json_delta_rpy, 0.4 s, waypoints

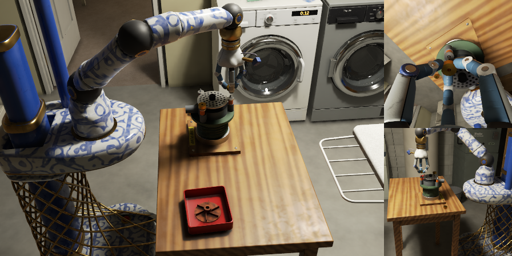R 541 31 1018, 1 0 -100, -88 -48 -1, 20, tips 0 -17 146, 17 9 146, -15 9 146. Base. Camera 410 -1197 1784, -1 80 -61, 100 -3 -4

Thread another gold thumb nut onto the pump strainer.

{"arm": {"position": {"x": 0.2, "y": 0.0, "z": -10.6}, "grip": 0.03, "thumb": {"thumb_x": 0.5, "thumb_y": 12.5, "thumb_z": -6.0}, "index": {"index_x": -19.0, "index_y": -10.0, "index_z": -11.0}, "middle": {"middle_x": 16.0, "middle_y": -8.5, "middle_z": -8.0}}, "base": {"forward": 0.0, "left": 0.1, "turn_left": 0.0}}
